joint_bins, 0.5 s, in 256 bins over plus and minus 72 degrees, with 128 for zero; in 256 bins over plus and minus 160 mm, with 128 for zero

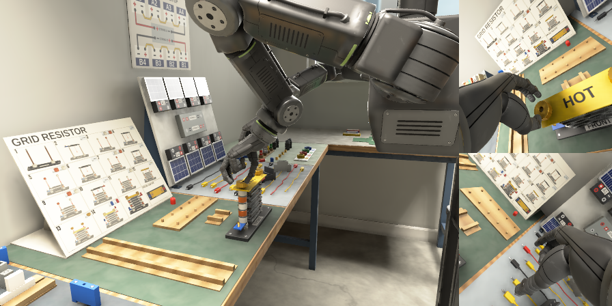R joints 104 65 -119 132 47 -58 73, 457 -205 163, 0 0 -100, 99 16 0, 52, tips 13 -2 105, 16 82 106, 4 44 87, -9 34 55, -18 32 50. L joints 115 11 -129 130 59 -75 140, 402 46 142, 0 1 -100, -97 -25 0, 27, tips 5 -27 101, 22 -66 106, 7 -67 105, -9 -36 47, -18 -35 42. Torso joints 740. Base. Camera 133 766 378, 38 -90 -22, -92 -38 -2

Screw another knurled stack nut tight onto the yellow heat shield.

128 128 128 128 128 128 128 191 128 126 128 127 129 128 128 127 120 128 128 128 128 128 128 128 128 128 128 128 128 128 111 128 128 128 128 128 128 128 128 128 128 128 128 128 128 128 128 128 128 128
